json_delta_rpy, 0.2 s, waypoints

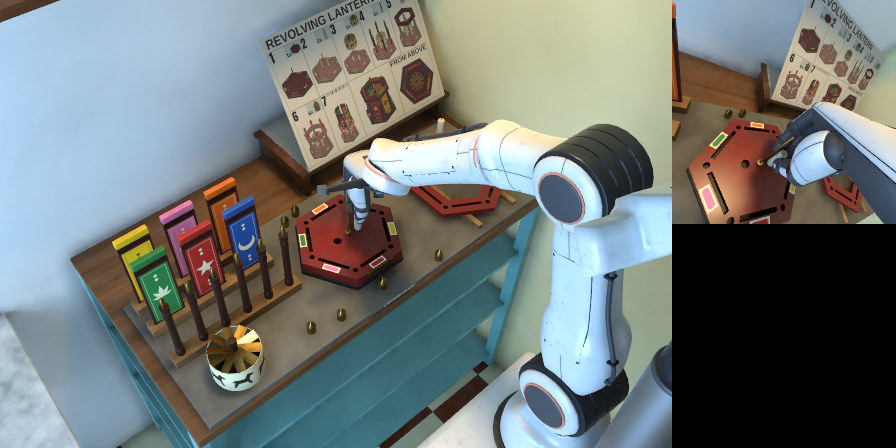R 609 -73 102, 2 1 -100, 86 -51 1, 2, tips 22 56 176, 35 82 178, 9 77 177, -14 58 84, -28 53 78. Base. Camera -92 539 1129, 52 -41 -75, -64 -77 -2

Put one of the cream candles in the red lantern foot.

{"arm": {"position": {"x": -0.3, "y": 0.4, "z": -6.3}, "rotation": {"roll": 0.2, "pitch": -0.1, "yaw": 0.0}, "grip": 0.00, "thumb": {"thumb_x": 1.4, "thumb_y": 17.5, "thumb_z": -6.8}, "index": {"index_x": -2.6, "index_y": -10.3, "index_z": -3.8}, "middle": {"middle_x": -0.6, "middle_y": -7.9, "middle_z": -4.0}, "ring": {"ring_x": -0.3, "ring_y": 0.4, "ring_z": -0.8}, "little": {"little_x": 1.3, "little_y": -0.1, "little_z": 0.3}}, "base": {"forward": -0.1, "left": -0.1, "turn_left": 0.0}}
